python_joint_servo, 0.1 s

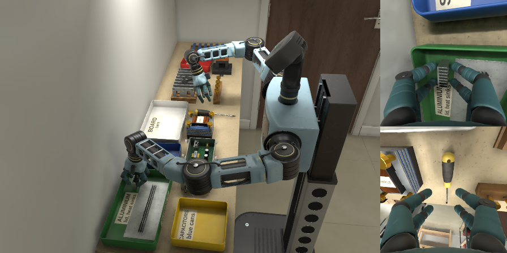R joints 107 76 -107 98 -71 103 -68, 389 -379 115, -32 14 -94, -1 -99 -14, 42, tips 19 -29 131, 19 30 132, -19 29 131, -19 -29 131. L joints 83 20 -88 59 -101 78 -140, 630 134 38, 17 0 -99, -99 0 -17, 26, tips 19 21 131, 19 -21 131, -19 -21 131, -19 21 131. Torso joints 641. Base. Camera 225 1000 1069, 14 -76 -64, -99 -15 -5
right.servo_j([1.866, 1.319, -1.869, 1.711, -1.248, 1.793, -1.180])
right.gripper.move(0.042)
right.move_thumb(0.019, -0.029, 0.131)
right.move_index(0.019, 0.030, 0.132)
right.move_middle(-0.019, 0.029, 0.131)
right.move_ring(-0.019, -0.029, 0.131)
left.servo_j([1.457, 0.348, -1.542, 1.024, -1.767, 1.370, -2.451])
left.gripper.move(0.026)
left.move_thumb(0.019, 0.021, 0.131)
left.move_index(0.019, -0.021, 0.131)
left.move_middle(-0.019, -0.021, 0.131)
left.move_ring(-0.019, 0.021, 0.131)
torso.move(0.641)
base.move(0.000, 0.000, 0.000)

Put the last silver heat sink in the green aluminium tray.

right.move_middle(-0.019, 0.030, 0.131)
left.servo_j([1.482, 0.357, -1.532, 1.041, -1.756, 1.399, -2.448])
left.move_index(0.019, -0.021, 0.132)
